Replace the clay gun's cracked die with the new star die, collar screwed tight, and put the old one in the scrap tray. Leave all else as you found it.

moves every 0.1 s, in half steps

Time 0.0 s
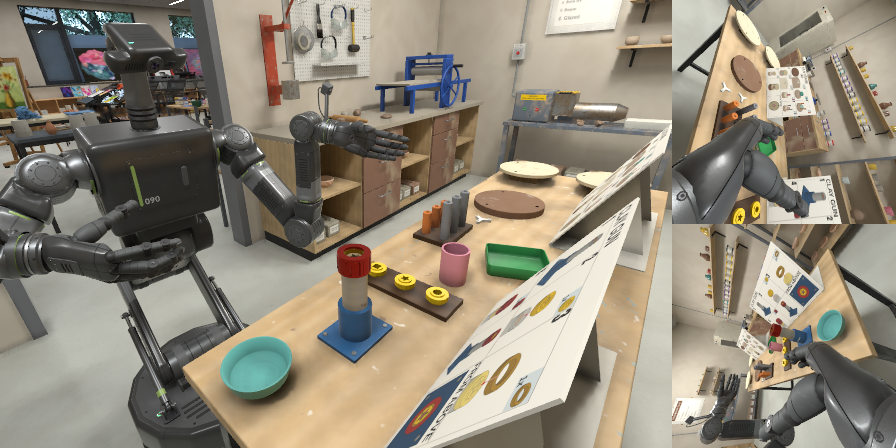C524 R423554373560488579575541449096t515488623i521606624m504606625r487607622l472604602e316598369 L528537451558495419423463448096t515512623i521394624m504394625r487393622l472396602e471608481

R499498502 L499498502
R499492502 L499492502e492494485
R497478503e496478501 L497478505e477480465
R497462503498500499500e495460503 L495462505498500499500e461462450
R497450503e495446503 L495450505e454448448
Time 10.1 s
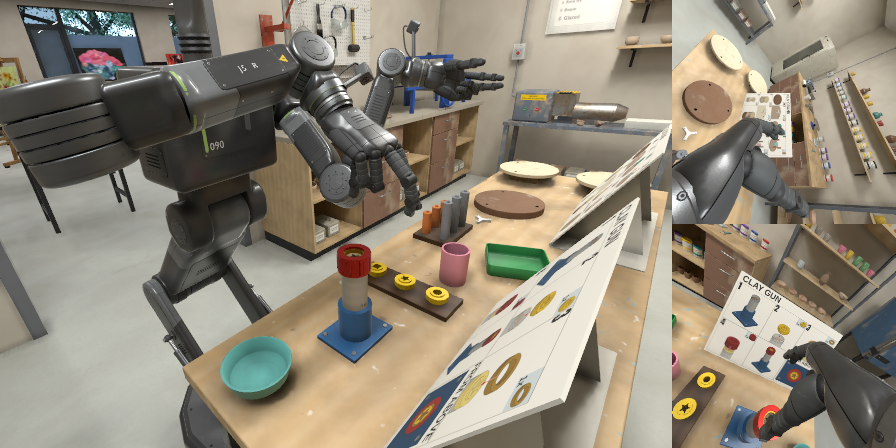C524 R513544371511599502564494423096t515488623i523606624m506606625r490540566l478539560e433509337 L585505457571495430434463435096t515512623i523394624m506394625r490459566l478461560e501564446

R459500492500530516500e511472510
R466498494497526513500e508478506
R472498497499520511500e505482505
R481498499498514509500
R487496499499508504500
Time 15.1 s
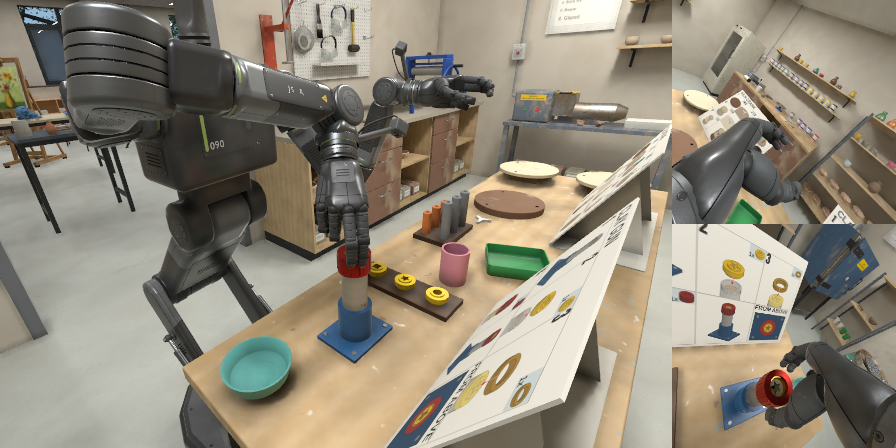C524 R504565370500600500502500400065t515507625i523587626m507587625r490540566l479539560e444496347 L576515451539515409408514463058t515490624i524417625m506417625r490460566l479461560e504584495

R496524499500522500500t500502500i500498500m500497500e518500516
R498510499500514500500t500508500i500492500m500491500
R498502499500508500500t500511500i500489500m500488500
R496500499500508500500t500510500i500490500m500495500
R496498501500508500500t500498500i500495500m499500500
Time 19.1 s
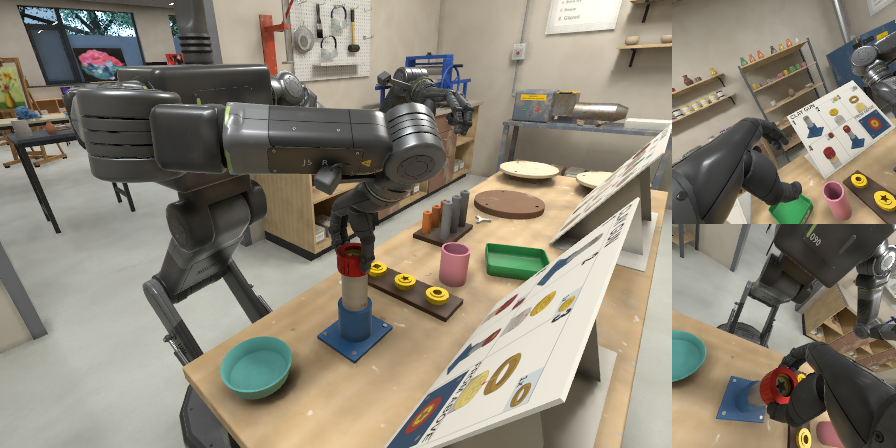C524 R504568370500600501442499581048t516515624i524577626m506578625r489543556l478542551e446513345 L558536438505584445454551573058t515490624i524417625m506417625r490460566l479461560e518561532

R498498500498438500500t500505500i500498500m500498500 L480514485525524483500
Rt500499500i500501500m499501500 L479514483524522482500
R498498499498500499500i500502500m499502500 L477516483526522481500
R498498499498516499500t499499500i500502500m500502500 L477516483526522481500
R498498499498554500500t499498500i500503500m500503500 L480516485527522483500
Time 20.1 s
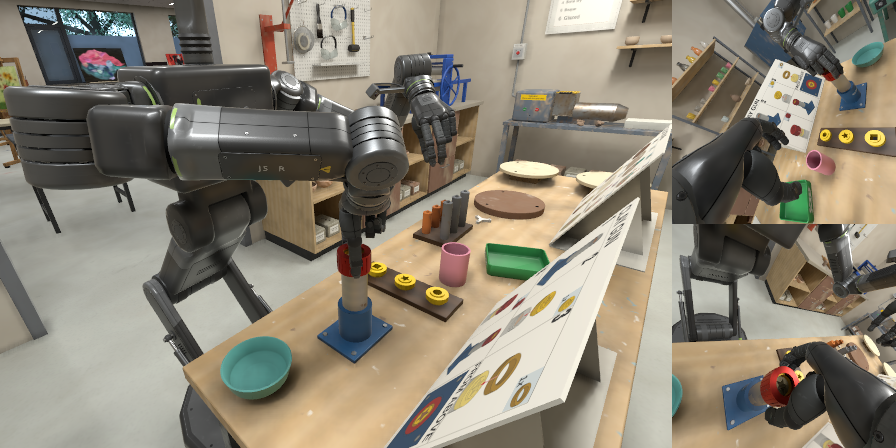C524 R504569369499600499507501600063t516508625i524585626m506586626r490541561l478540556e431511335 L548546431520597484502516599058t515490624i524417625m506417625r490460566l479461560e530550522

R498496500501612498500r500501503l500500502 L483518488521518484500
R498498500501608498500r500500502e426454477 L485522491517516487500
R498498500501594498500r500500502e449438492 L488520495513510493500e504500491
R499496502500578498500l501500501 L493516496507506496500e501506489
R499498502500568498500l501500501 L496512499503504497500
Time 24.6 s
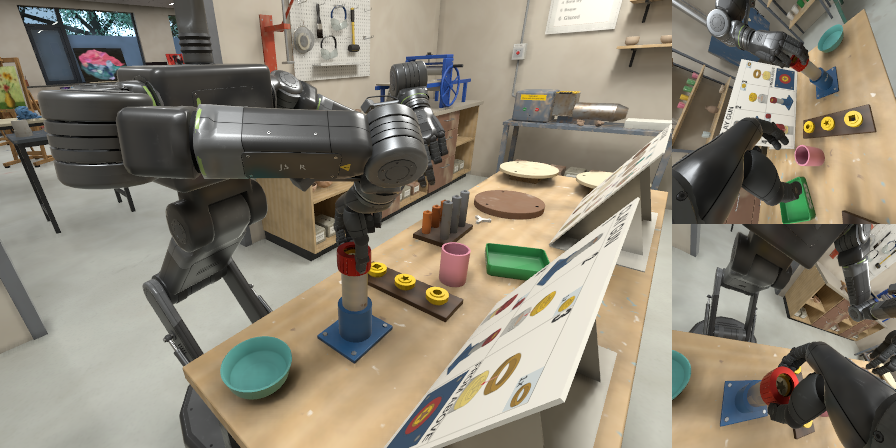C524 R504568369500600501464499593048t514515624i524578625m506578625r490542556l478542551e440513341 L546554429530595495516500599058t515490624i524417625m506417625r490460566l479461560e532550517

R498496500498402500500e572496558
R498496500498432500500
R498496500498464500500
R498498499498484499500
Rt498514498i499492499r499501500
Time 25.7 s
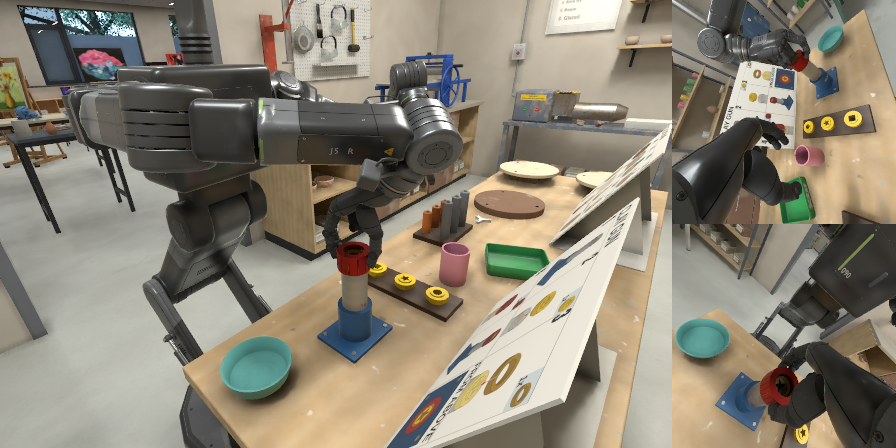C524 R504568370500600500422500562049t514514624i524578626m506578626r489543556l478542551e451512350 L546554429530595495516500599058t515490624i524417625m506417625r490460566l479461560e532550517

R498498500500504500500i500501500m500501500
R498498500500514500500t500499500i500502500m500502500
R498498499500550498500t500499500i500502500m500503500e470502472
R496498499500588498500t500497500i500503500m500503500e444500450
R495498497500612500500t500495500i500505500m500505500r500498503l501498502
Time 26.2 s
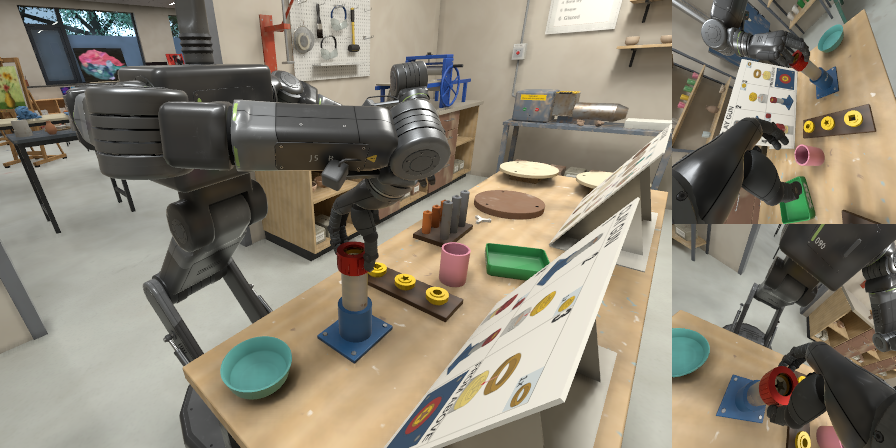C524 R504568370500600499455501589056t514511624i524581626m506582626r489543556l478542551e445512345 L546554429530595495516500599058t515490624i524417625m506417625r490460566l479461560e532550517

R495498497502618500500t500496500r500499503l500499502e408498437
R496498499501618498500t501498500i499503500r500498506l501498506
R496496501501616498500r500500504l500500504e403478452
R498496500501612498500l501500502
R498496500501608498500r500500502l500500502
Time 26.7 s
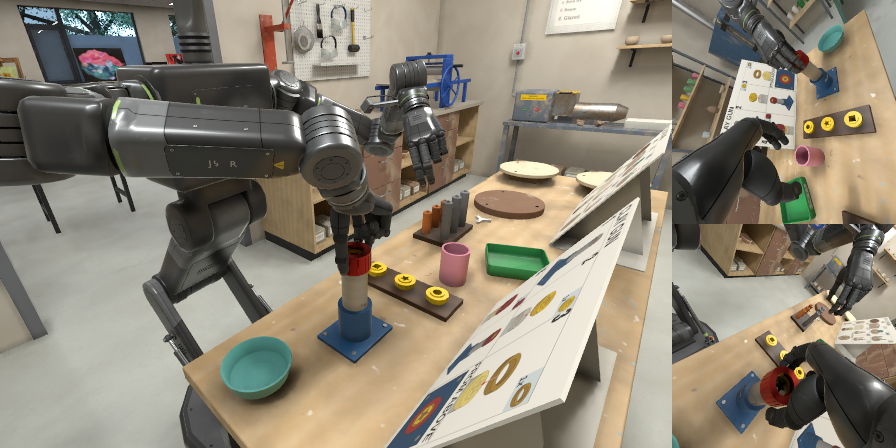C524 R504568369499600499552501585062t515508624i523585626m506585626r490541562l478540556e422509332 L546554429530595495516500599058t515490624i524417625m506417625r490460566l479461560e531550518

R498498500501594498500r500500502e446444489 Le502500500
R498498500500578498500 L498498500
R498498500500570500500r500500502l501500501
R499498502500566500500l501500501
R497496503500562498500
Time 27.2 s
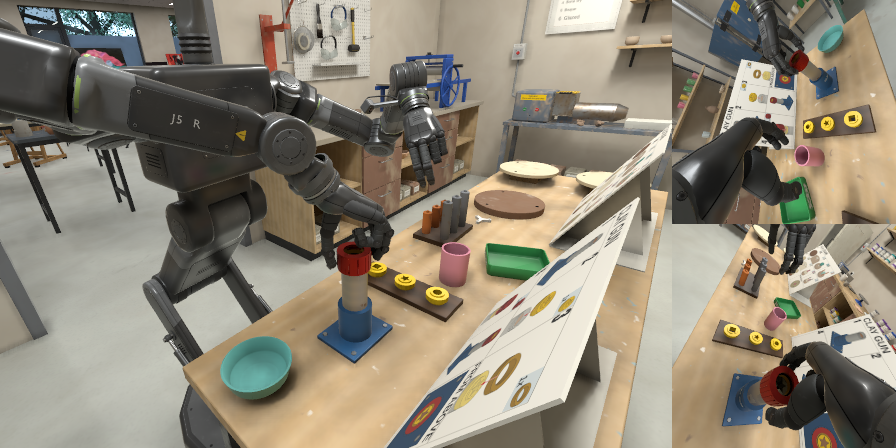C524 R504568369499600499594501535062t515508624i523585626m506585626r490541565l479540559e414493332 L546554429530595495516500599058t515490624i524417625m506417625r490460566l479461560e532550518

R497496503500558498500r500499501l500499501e504474509
R496498501502558500500e501510498
R498500500502566500500e508544490
R500498498500582500500e523556492
R500496498500598498500
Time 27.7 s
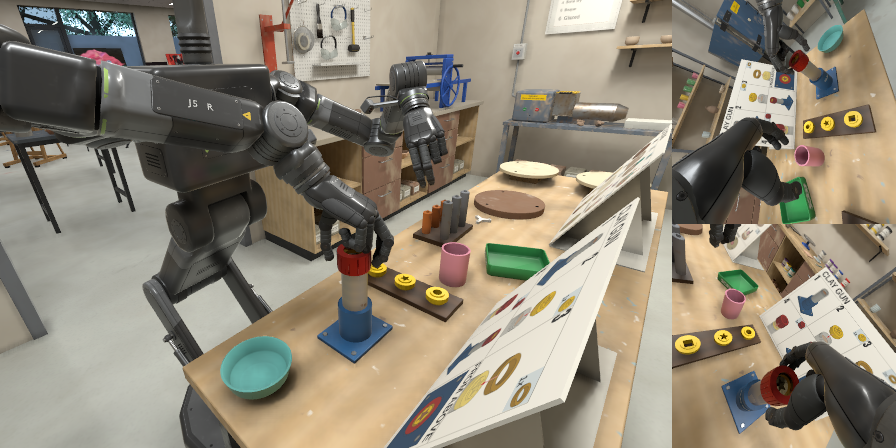C524 R503568370499600500599501483062t515508624i523585626m506585626r490540566l478539560e416496332 L546554429530595495516500599058t515490624i524417625m506417625r490460566l479461560e532550518

R500496500500610498500
R500496502498616499500e598496543
R500498502498616500500
R499498502499616502500t500504500i500497500m500496500e599502558
R497498503500616502500t500505500i500496500m500495500
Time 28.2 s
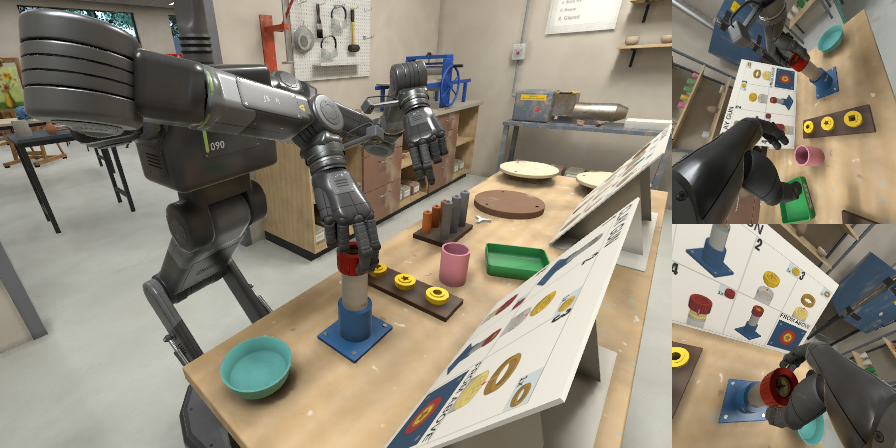C524 R504568369501600500529500404059t515510624i523584626m506583626r490540566l478539560e437498341 L546554429530595495516500599058t515490624i524417625m506417625r490460566l479461560e532550517

R496498501499608502500t500505500i500496500m500495500e574502558
R494500501499570502500t500505500i500496500m500494500
R496496501500532500500t500504500i500495500
Rt500499500i500499500m500499500
R496498499500490500500t501511499i500496499m500494498r500500499l501501499
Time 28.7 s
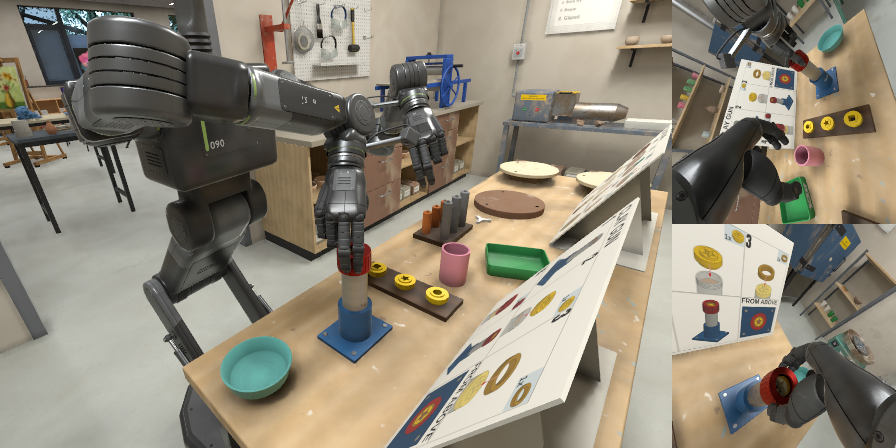C524 R504568370501600500487500401051t515513624i524579626m506579626r490540566l478539560e447499348 L546554429530595495516500599058t515490624i524417625m506417625r490460566l479461560e531550518

R498500500500448502500t502522496i499491498m500488496r500500497l501501497
R498498500500408500500t502528494i499488498m500486496e445478462
R498498499500388500500t501525495m500487497r500500497l501500497
R498498499500382500500t501524496m500486497r500500497l501500498
R498498499500382500500t501521496i499490499m500488497l500500498e404500448
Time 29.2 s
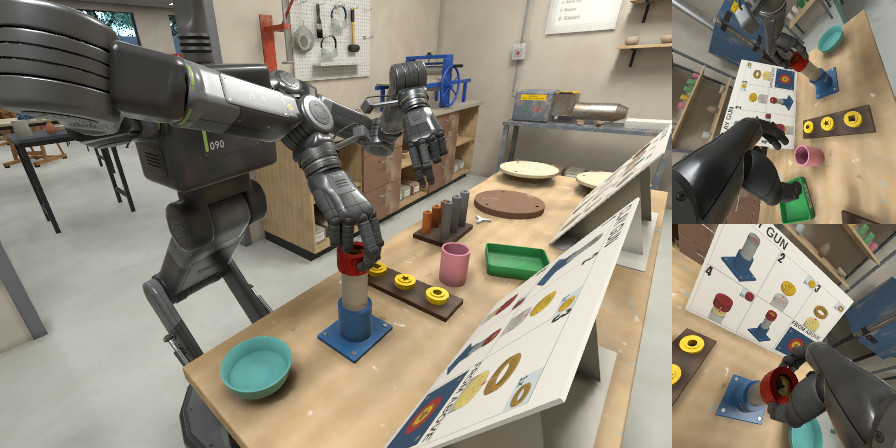C524 R504568370499600500566500425047t515515624i524578625m506578625r490540561l479540555e433496339 L546554429530595495516500599058t515490624i524417625m506417625r490460566l479461560e532550518

R498498500500384500500t501519497i499491499m500489498r500500497l500500498
R496498501500394500500t501516497i499493499m500491498l500500498e417506465
R496498501502402500500t500514498i499494499m500492498r500501497l500501498
R496498501502412500500t500512498m500492498l500501498
R496498501502424500500i500494500r500501498e471498493
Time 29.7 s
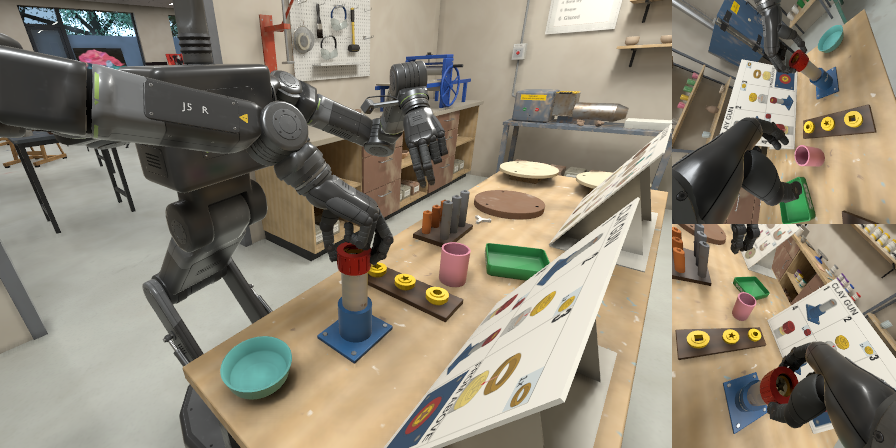C524 R504568370500600499600501503048t515515624i523578625m506578625r490541558l478541552e414497331 L546554429530595495516500599058t515490624i524417625m506417625r490460566l479461560e532550518

R498498500502430500500r500501498l500501498
R498498499502432500500t500513498
R498498499502432500500e503526495 Le500498500
R498498500500434500500t500514498i499493499r500502499
R498498500500434500500
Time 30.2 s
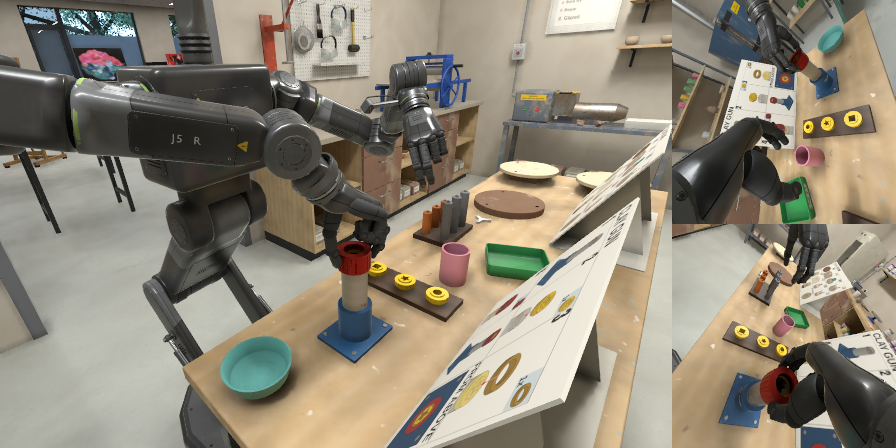C524 R504568370500600500581500558048t516515624i524578625m506578625r490543556l478541551e413501330 L546554429530595495516500599058t515490624i524417625m506417625r490460566l479461560e532550518

R498498500500422500500
R498498500500408500500e552544512
R498498500500398500500
R498498500500390500500
R498498500500386500500e594514546
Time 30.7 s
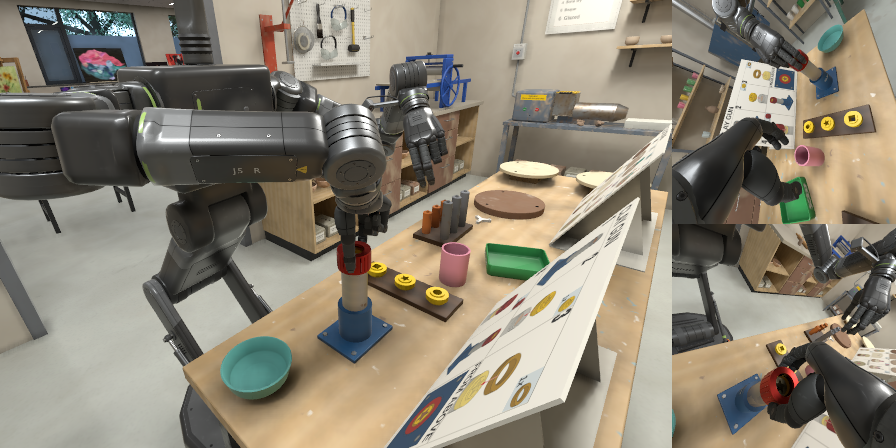C524 R504567369500600501509499600048t515515624i524578625m506578625r490543556l478541551e427513334 L546554429530595495516500599058t515490624i524417625m506417625r490460566l479461560e532550518

R498498500498382500500
R498498500498382500500
R498498500498380500500e587496569
R498498500498398500500t500509499i499496499m500495499
R498496500496444501500t500502500i500499500m500499500
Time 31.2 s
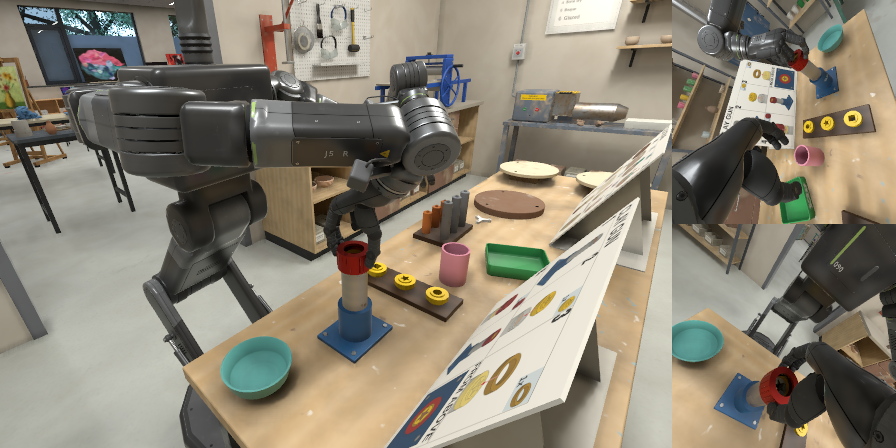C524 R504567370500600501424499565049t516514624i524578625m506578625r490543556l478541551e449513348 L546554429530595495516500599058t515490624i524417625m506417625r490460566l479461560e532550518

Rt499499500i500501500m500501500
R498498499498500499500t499499500i500502500m500502500
R498498499498522499500t499499500i500502500m500503500
R498500499498564500500t499498500i500503500m500503500e463502468
R496500499500598500500t499495500i500505500m500505500r500498502l500499502
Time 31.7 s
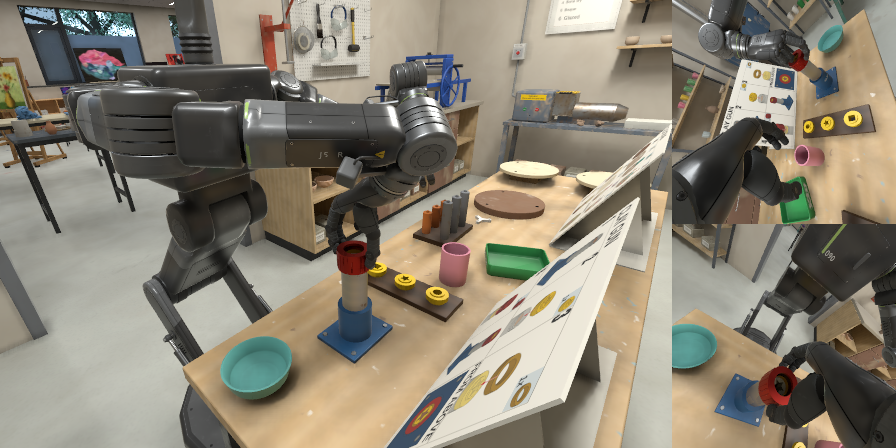C524 R504568370500600499443500582055t516511624i524581625m506582625r490543556l478541551e448513347 L546554429530595495516500599058t515490624i524417625m506417625r490460566l479461560e532550518

R495498497500614500500r500499504l500499503e416500437
R495498497500616498500t500497500r500498507l501498506
R498496499500618498500l501500504e397490443
R496498501501618498500r500500504l500500502e399478453
R498498500501614498500r500500502l500500502
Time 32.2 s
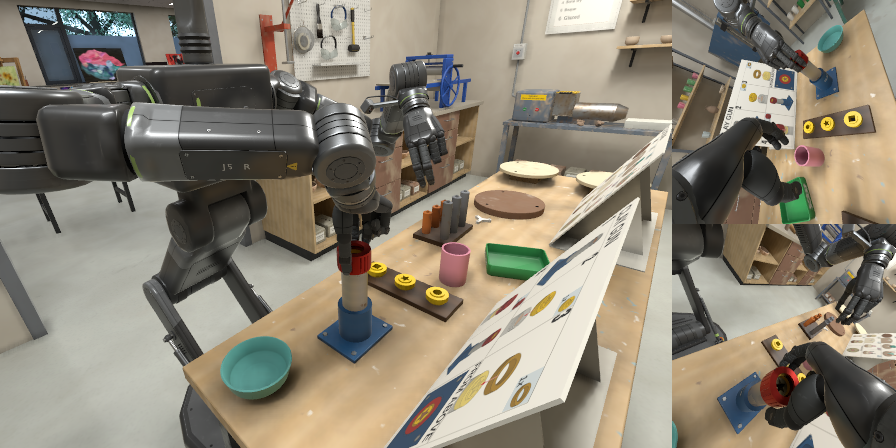C524 R504568370499600499540501591062t515508624i524585625m506585625r490541563l478540556e425511333 L545554429530595495516500599058t515490624i524417625m506417625r490460566l479461560e532550518

R498496500501606498500r500500502e424450478
R498496500501592498500t500501500
R498496500500576498500r500500502l500500502e469434502
R498498500500570498500r500499501
R498498500500566498500r500499501
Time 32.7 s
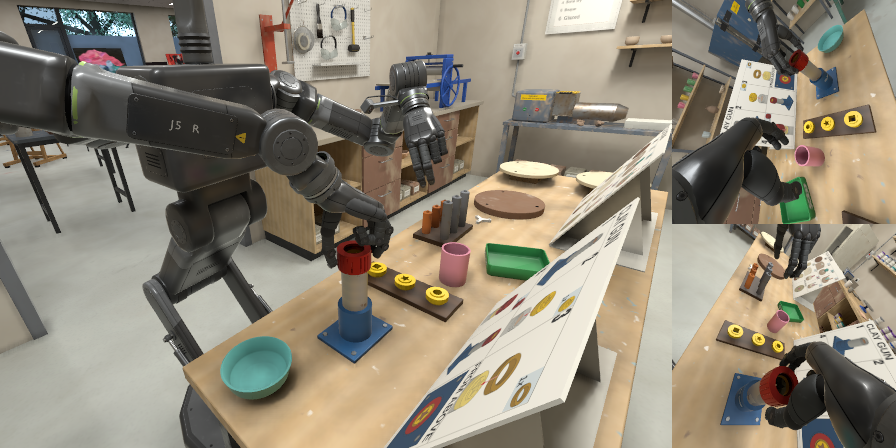C524 R504567369500600500592501540062t515508624i524585625m506585625r490541566l478540559e414496331 L546554429530595495516500599058t515490624i524417625m506417625r490460566l479461560e532550518

R497498503500564500500l501500501e500468508
R497498503500562500500e502504500
R498498500500566500500e506536492
R500496498500580498500
R500496500500594498500
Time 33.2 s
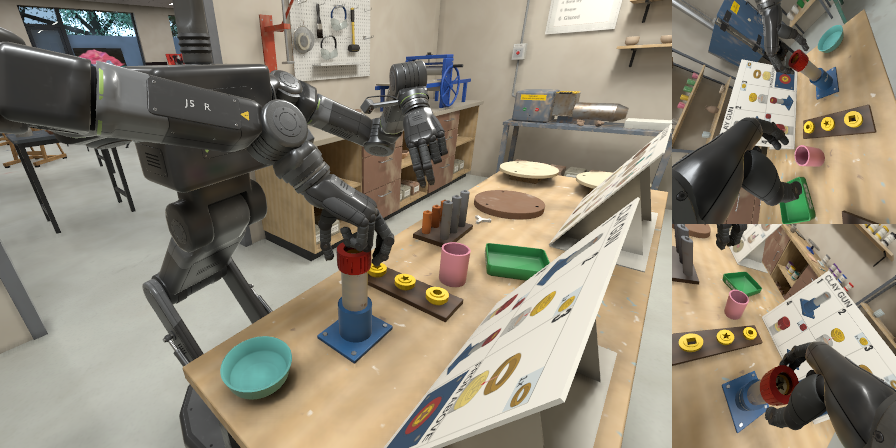C524 R503568369499600500599501487062t515508624i524585625m506585625r490540566l479539560e415496331 L546554429530595495516500599058t515490624i524417625m506417625r490460566l479461560e532550518

R500496502500606498500
R500498502500612500500
R499500502498616500500e599498547
R498498500498616500500t500502500i500498500m501498500
R498498500498616500500t500505500i500495500m501495500e588508554
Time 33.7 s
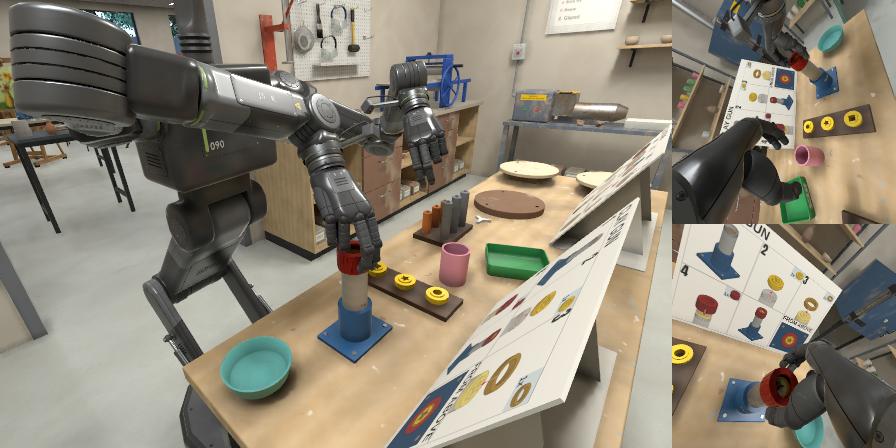C524 R504567369501600500535500406060t516509624i524584625m506584625r490540566l479539560e436497340 L546554429530595495516500599058t515490624i524417625m506417625r490460566l479461560e532550518

R496500501500614502500i500495500m500495500e582496562
R495498503500582502500t499505500i500495500m500495500
R496496501499544502500t499504500i500495500m500495500e527490526
Rt500504500i500499500m500499500
Rt501507500i499497500m500496499l500500499
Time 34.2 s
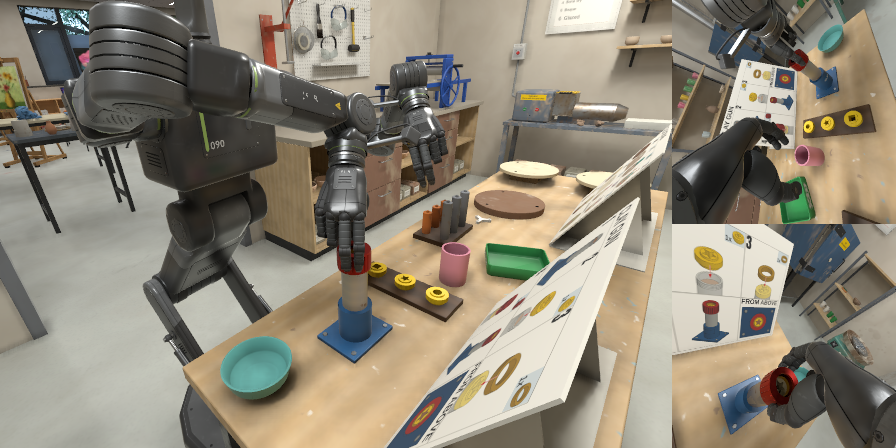C524 R504567370500600500487500401051t515513624i524579625m507579626r490540566l479539560e447496349 L546554429530595495516500599058t515490624i524417625m506417625r490460566l479461560e532550518

Rt502519497i499492499m499491497r500500497l500500497
Rt502529494i498486498m499486496
Rt502526494i499487498m499488497r500500497
Rt502524495i499487498m500487497r500500497l501500498
Rt502521496i499488498m500489497r500500497l501501498
Rt501519497i499489499m500490498r500500497l501501498
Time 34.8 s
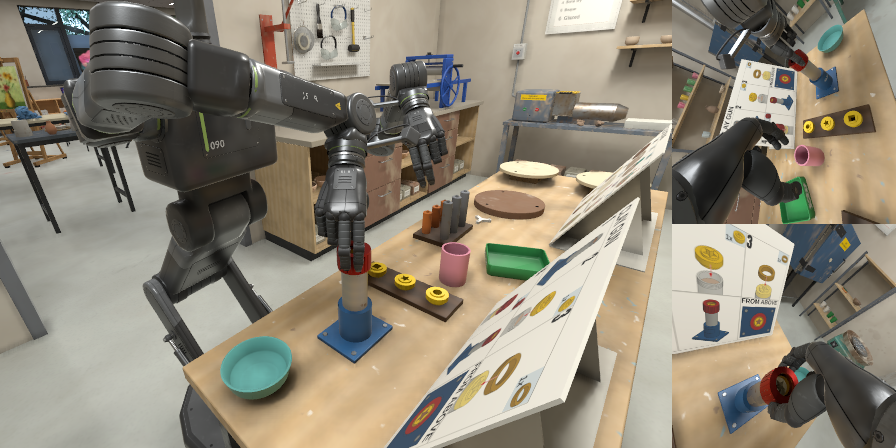C524 R504567370500600500487500401048t515515624i524578625m506578625r490540561l479540556e447496349 L546554429530595495516500599058t515490624i524417625m506417625r490460566l479461560e532550518

Rt501517497i499491499m500491498r500500497l500500498
Rt501515498i499492499m500492499l500500498
Rt501514498m500493499r500501497l500500498
R496498499t501513498i499493499l500501498
hold
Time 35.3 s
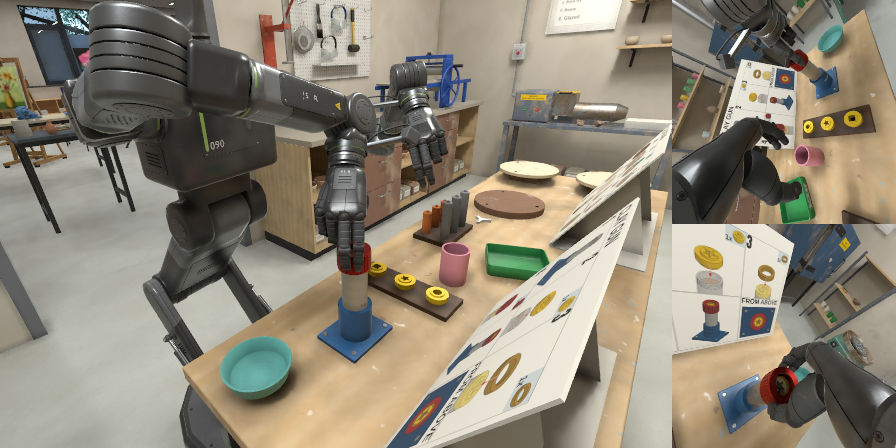C524 R504567370500600500487500401048t515515624i524578625m506578625r491541557l479541552e447496349 L546554429530595495516500599058t515490624i524417625m506417625r490460566l479461560e532550518

Rt501512499m500494499r499501499l500501499
R498498499t500513498l500501499
R498498499500482500500t501514498r499501499
R498498499500440500500t501515498m500493498r500502499
R496498499502402500500e437482456
R496498499502386500500t500516498i500493499
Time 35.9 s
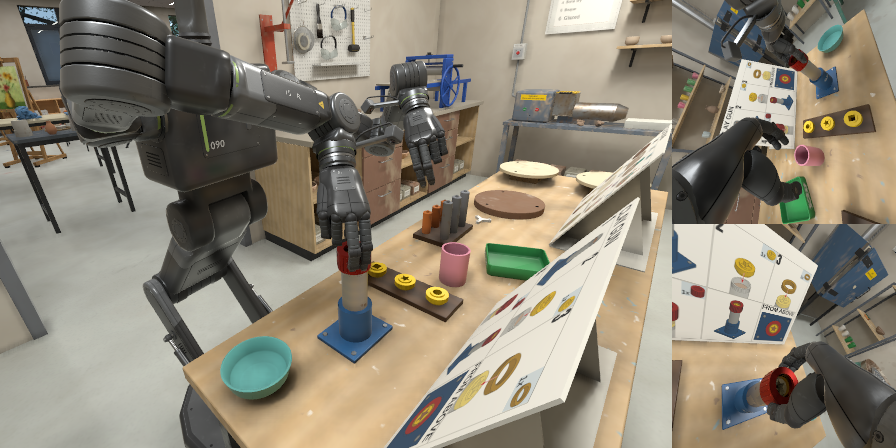C524 R504567369499600500524500403048t515514624i523578625m506577625r490543556l478542551e441494345 L546554429530595495516500599058t515490624i524417625m506417625r490460566l479461560e532550518

R496498499500382500500m500494499e410490446
R498498499500382500500
R496498501502386500500e406506456
R496498499501398498500e420502469
R496498499502406500500e440490482
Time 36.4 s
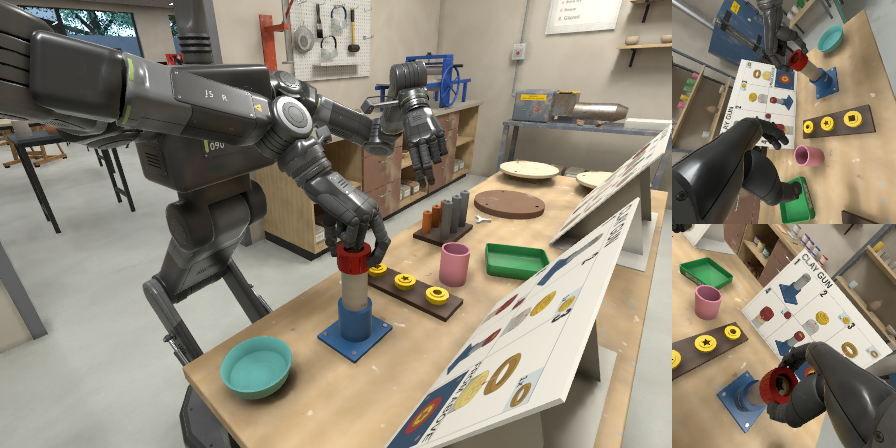C524 R504567369499600500595500468048t516515624i524578625m506578625r490543556l478542551e419494333 L546554429530595495516500599058t515490624i524417625m506417625r490460566l479461560e532550518

R496498499502418500500t499514498
R498498499502426500500
R498498499502434500500
R498500499500438500500e497510497
R498498499500438500500
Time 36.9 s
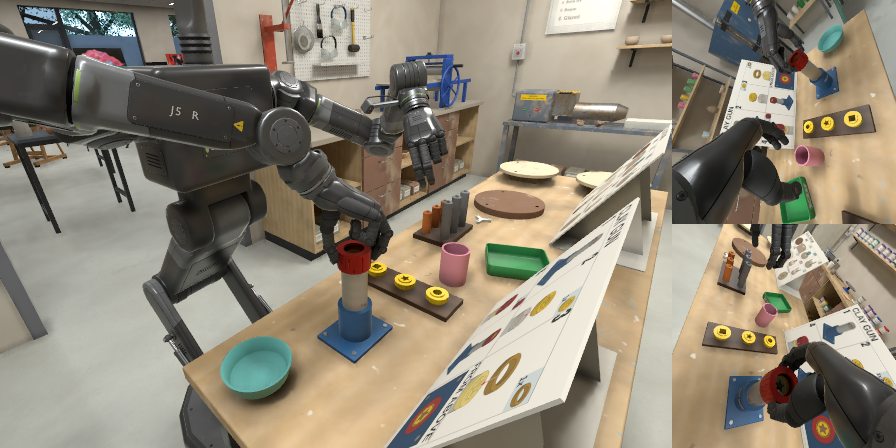C524 R504567369500600499596500527048t516515624i524579625m506578625r490543556l478542551e413494331 L546554429530595495516500599058t515490624i524417625m506417625r490460566l479461560e532550518

R498498499502434501500
R498498499502432501500
R498498499502424501500
R498498500500410502500e550546510
R498498500502396501500
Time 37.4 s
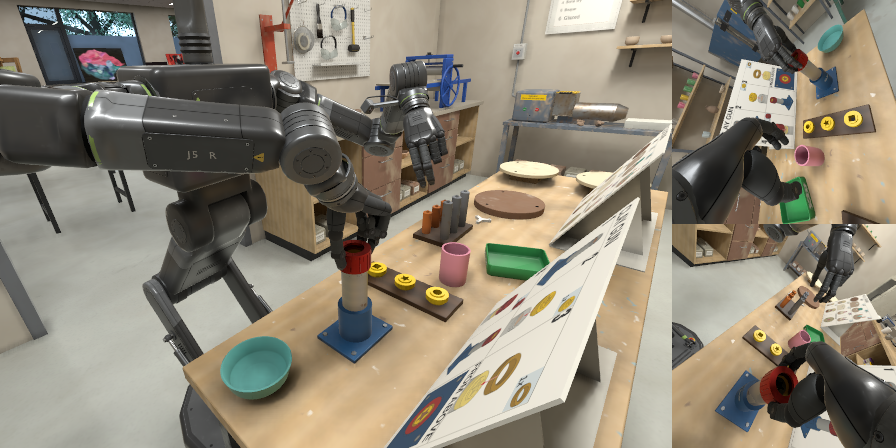C524 R504567369500600499556501583048t516516624i524579625m506579625r490543556l478542551e419507331 L546554429530595495516500599058t515490624i524417625m506417625r490460566l479461560e532550518

R498498500502388501500e587528534
R496498501500384502500
R496498501500382502500
R496498501500382502500e601502565
R496498501499380502500
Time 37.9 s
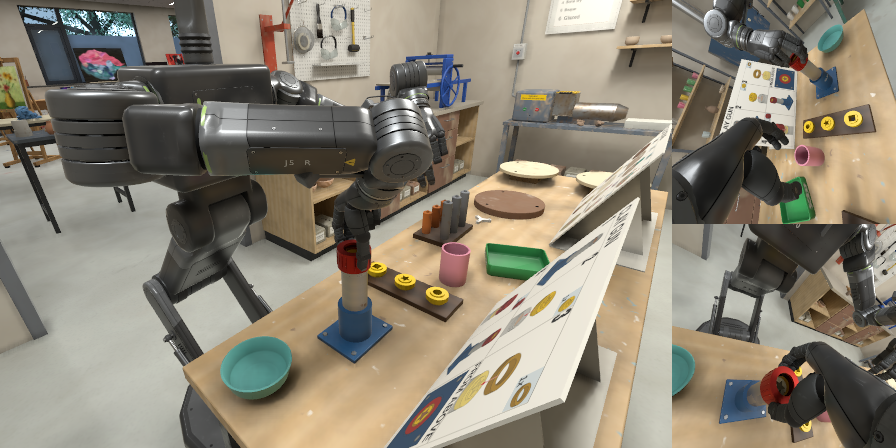C524 R504567369501600501458500591048t514515624i524579625m506579625r490543556l478542551e442512342 L546554429530595495516500599058t515490624i524417625m506417625r490460566l479461560e532550518

R496496501499400502500t500508499i499495500m500495499
R496498501499444502500t500502500i500499500m500499500
Rt501500500i500501500m500501500
R496498499500502500500t500499500i500502500m500502500
R498498499500522500500t500499500i500503500m500503500
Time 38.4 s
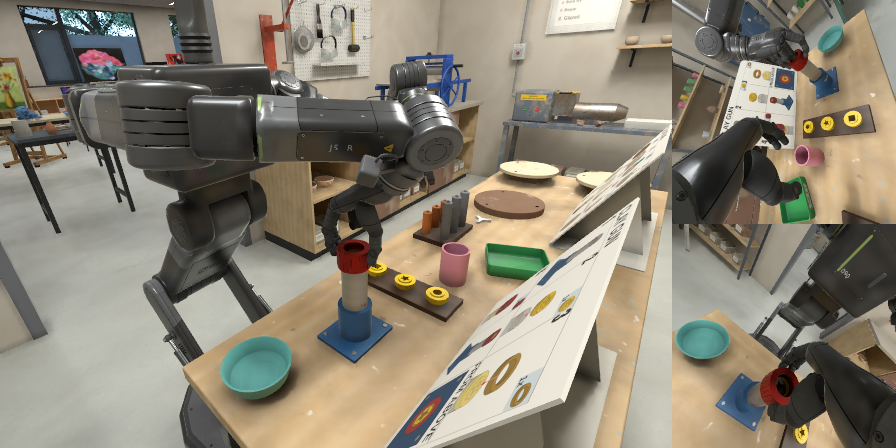C524 R503567369500600500423500563052t514513624i524580625m506580626r490543556l478542551e450512350 L546554429530595495516500599058t515490624i524417625m506417625r490460566l479461560e532550518

R498498500500564498500t500498500i500504500m500503500e467500467
R498498500500598498500t501495500i500505500m500505500r500498502l500499502
R496498499500614498500r500499504l501498503e416496437
R496498499502616500500r500497505l501498506
R496496501501616498500t500499500r500499506l500499503e399488445
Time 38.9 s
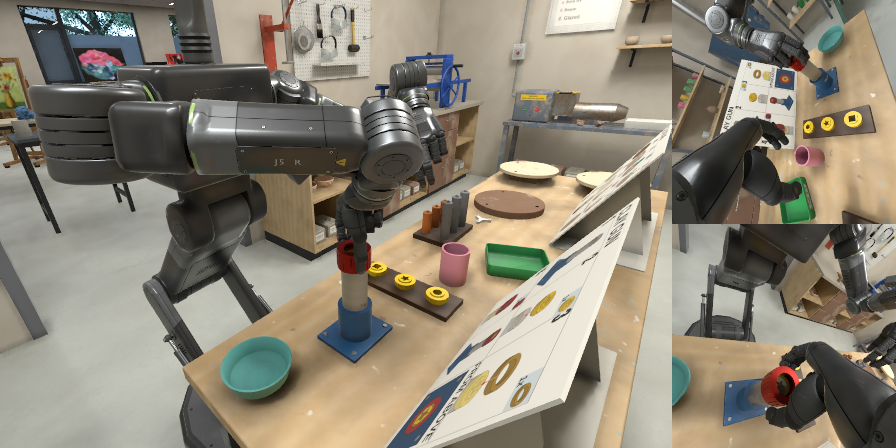C524 R504567369500600499480501598062t515509624i524585625m506585626r490541559l479540553e435511338 L546554429530595495516500599058t515490624i524417625m506417625r490460566l479461560e532550518

R498496500501616498500
R498496500501612498500r500500504l500500502e413470466
R498496500501606498500e427448479
R499496502501592498500r500500502
R499494502501578498500l500500502e472430505
